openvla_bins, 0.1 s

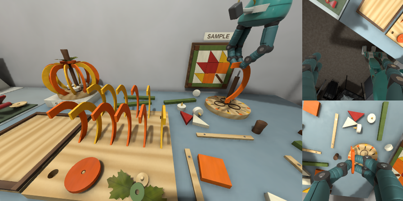R 264 -111 293, 6 84 53, -22 -51 83, 0, tips 0 -8 145, 12 10 146, -12 8 147. L -417 -35 -106, 0 88 48, 90 -21 38, 126, tips 0 75 145, 12 -74 147, -12 -74 147. Base. Head -25 29. Camera 234, 0 -88 -48

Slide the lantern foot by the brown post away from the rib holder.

109 128 127 127 103 115 0 128 128 128 128 128 128 128 128 128 128 128 128 128 128 128 255 128 128 128 128 128 128 128 128 128 128 128 128 128 128
